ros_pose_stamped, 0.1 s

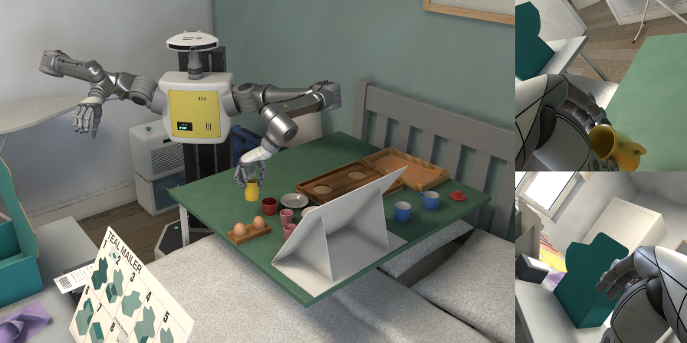R 497 -303 262, 58 -1 -81, 81 -2 58, 69, tips 12 8 134, 25 94 136, 7 93 135, -11 94 131. L 604 295 135, 1 1 -100, -15 99 1, 35, tips 14 -24 134, 26 -75 135, 7 -75 135, -11 -47 60. Base. Camera 2108 470 978, -88 -9 -47, -10 100 -1
right_pose: {position: {x: 0.4968, y: -0.3029, z: 0.2616}, orientation: {x: 0.682, y: 0.665, z: 0.216, w: 0.216}}
right_gripper: {position: 0.0693}
right_thumb: {thumb_x: 0.0116, thumb_y: 0.0082, thumb_z: 0.1340}
right_index: {index_x: 0.0248, index_y: 0.0939, index_z: 0.1356}
right_middle: {middle_x: 0.0066, middle_y: 0.0934, middle_z: 0.1355}
right_ring: {ring_x: -0.0113, ring_y: 0.0941, ring_z: 0.1314}
left_pose: {position: {x: 0.6038, y: 0.2951, z: 0.1349}, orientation: {x: -0.076, y: 0.997, z: 0.004, w: 0.003}}
left_gripper: {position: 0.0351}
left_thumb: {thumb_x: 0.0142, thumb_y: -0.0237, thumb_z: 0.1341}
left_index: {index_x: 0.0260, index_y: -0.0751, index_z: 0.1353}
left_middle: {middle_x: 0.0070, middle_y: -0.0750, middle_z: 0.1354}
left_ring: {ring_x: -0.0106, ring_y: -0.0468, ring_z: 0.0603}
base: {forward: 0.0000, left: 0.0000, turn_left: 0.000}

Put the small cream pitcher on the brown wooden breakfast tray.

right_thumb: {thumb_x: 0.0121, thumb_y: 0.0085, thumb_z: 0.1345}
right_index: {index_x: 0.0248, index_y: 0.0941, index_z: 0.1356}
right_middle: {middle_x: 0.0066, middle_y: 0.0936, middle_z: 0.1355}
right_ring: {ring_x: -0.0113, ring_y: 0.0939, ring_z: 0.1314}
left_pose: {position: {x: 0.5936, y: 0.3188, z: 0.1440}, orientation: {x: -0.149, y: 0.989, z: 0.004, w: 0.002}}
left_gripper: {position: 0.0201}
left_thumb: {thumb_x: 0.0152, thumb_y: -0.0346, thumb_z: 0.1318}
left_index: {index_x: 0.0254, index_y: -0.0702, index_z: 0.1343}
left_middle: {middle_x: 0.0068, middle_y: -0.0688, middle_z: 0.1331}
left_ring: {ring_x: -0.0106, ring_y: -0.0469, ring_z: 0.0603}
